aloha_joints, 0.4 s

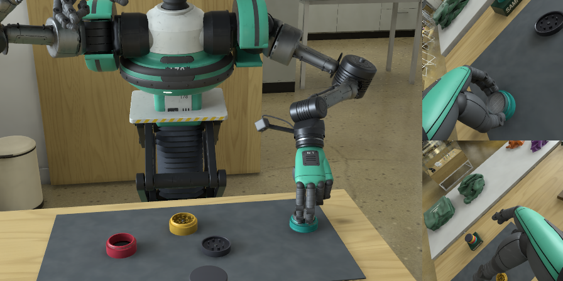R joints 109 59 -52 124 -109 95 -46, 491 -151 455, 55 65 -52, 65 -73 -22, 96, tips 15 -12 123, 24 105 124, 6 106 125, -10 40 66, -22 39 60. L joints 51 62 -51 111 46 -61 37, 549 252 34, 1 2 -100, -99 15 -1, 38, tips 15 -18 124, 24 -71 125, 6 -71 125, -10 -42 56, -22 -42 51. Torso joints 202. Camera 1527 -17 590, -93 7 -36, 8 100 -1
[0.896, 1.088, -0.883, 1.930, 0.803, -1.067, 0.646, 0.40, 0.015, -0.018, 0.124, 0.024, -0.071, 0.125, 0.006, -0.071, 0.125, -0.010, -0.042, 0.056, -0.022, -0.042, 0.051, 1.898, 1.029, -0.903, 2.173, -1.897, 1.651, -0.809, 1.00, 0.015, -0.012, 0.123, 0.024, 0.105, 0.124, 0.006, 0.106, 0.125, -0.010, 0.040, 0.066, -0.022, 0.039, 0.060, 0.202]

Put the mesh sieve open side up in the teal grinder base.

[0.893, 1.088, -0.884, 1.928, 0.803, -1.066, 0.646, 0.46, 0.015, -0.015, 0.124, 0.024, -0.074, 0.125, 0.006, -0.074, 0.125, -0.010, -0.043, 0.056, -0.021, -0.041, 0.051, 1.899, 1.028, -0.904, 2.171, -1.897, 1.651, -0.810, 1.00, 0.015, -0.012, 0.123, 0.024, 0.105, 0.124, 0.005, 0.106, 0.125, -0.010, 0.040, 0.066, -0.021, 0.039, 0.060, 0.202]
